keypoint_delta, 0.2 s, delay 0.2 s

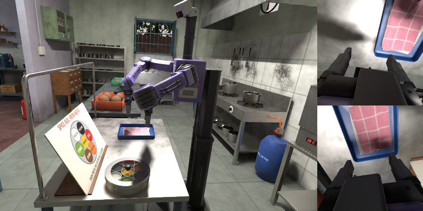R -191 398 1176, 3 100 2, 10 2 -99, 88. L -50 421 1050, -4 100 3, -11 -3 99, 88. Base. Camera 573, 2 28 96, 100 -6 0

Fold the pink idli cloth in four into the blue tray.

R515469581516503500486498488 L480484444499502498503496486 B500500500
